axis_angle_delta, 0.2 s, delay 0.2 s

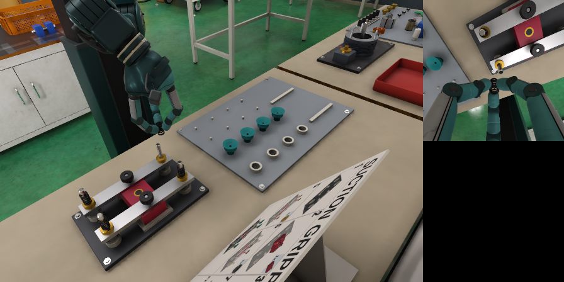R 377 -167 998, 0 1 -100, -86 -51 0, 11, tips 0 -13 152, 12 7 152, -12 7 152. Base. Camera 791 -424 1350, -53 53 -66, 74 67 -6

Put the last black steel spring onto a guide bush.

position: -0.1 -1.6 -0.1; rotation: -0.58 0.04 -0.81 0.9; gripper: 0.0; thumb: 0.0 0.7 -0.3; index: -0.9 -0.6 -0.5; middle: 0.9 -0.6 -0.5
